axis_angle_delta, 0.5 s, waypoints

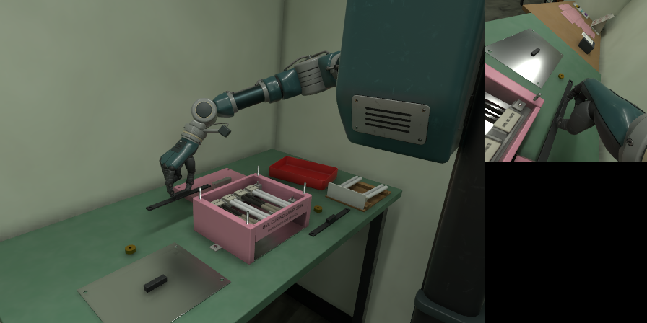R 556 55 906, 0 0 -100, 5 100 0, 21, tips 15 21 124, 16 70 125, 6 45 63, -10 43 56, -22 42 51. Camera -114 592 1322, 60 -71 -36, -76 -65 3

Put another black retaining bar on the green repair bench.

position: 3.0 4.1 -7.4; rotation: 0.20 -0.95 -0.23 0.4; gripper: 0.6; thumb: 0.1 1.6 -0.3; index: 0.2 -1.6 -0.4; middle: 0.0 0.0 0.0; ring: 0.0 0.0 0.0; little: 0.0 0.0 0.0
